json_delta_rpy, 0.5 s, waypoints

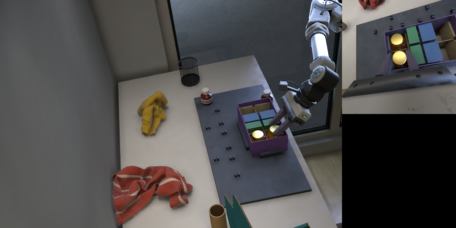R 688 -115 94, 65 -20 -73, -30 -95 -1, 36. Base. Camera 1277 730 1094, -21 -73 -65, -90 41 -16

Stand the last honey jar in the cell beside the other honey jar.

{"arm": {"position": {"x": -0.9, "y": 0.5, "z": -9.3}, "rotation": {"roll": 0.1, "pitch": 0.0, "yaw": 0.0}, "grip": 0.47}, "base": {"forward": 0.1, "left": 0.0, "turn_left": 0.0}}
